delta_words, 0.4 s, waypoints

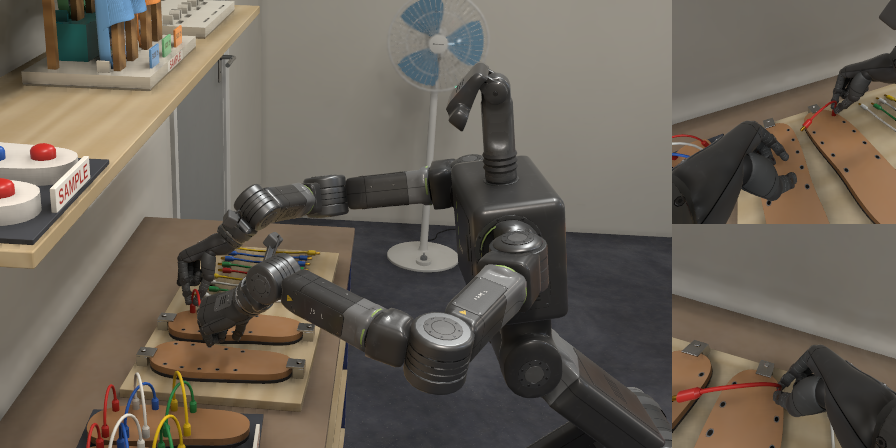R -259 844 1712, -10 93 -34, -97 -1 24, 0, tips 16 38 125, 16 53 126, 6 44 71, -10 40 64, -22 39 58. L -173 826 1534, 5 88 46, 99 0 -10, 10, tips 15 -29 125, 15 -64 126, 6 -44 75, -10 -41 66, -22 -39 59. Base. Camera 911, 1 37 93, 100 -3 0

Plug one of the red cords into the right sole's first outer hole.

R right 4 down 14 away 2 tipaway 1 tipright 1 open 1t500509497i501489496m500500500r500500499l501501499 L right 0 tipaway 0 open 1t500500500i500500500m500500499r500500500l500500500 B500500500
